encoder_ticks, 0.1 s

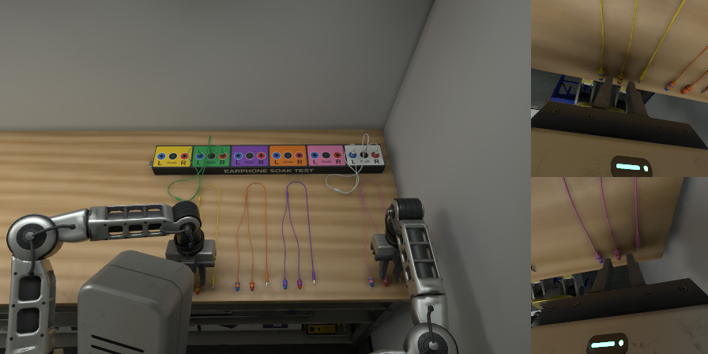R joints 125 69 -127 76 -79 109 -3, 374 -508 41, -33 -3 -94, 9 -100 0, 26. L joints 116 10 -109 94 -45 80 74, 335 -14 41, -34 -2 -94, 4 -100 0, 26. Torso joints 241. Base. Camera 15 -197 977, 57 2 -82, 4 -100 1
3474,2837,605,2909,1154,3292,2019,26,3372,2166,806,3115,1539,2963,2892,26,241,0,0,2048

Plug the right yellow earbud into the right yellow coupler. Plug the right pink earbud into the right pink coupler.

3469,2835,605,2907,1156,3290,2020,26,3367,2163,805,3111,1540,2965,2890,26,241,0,0,2048
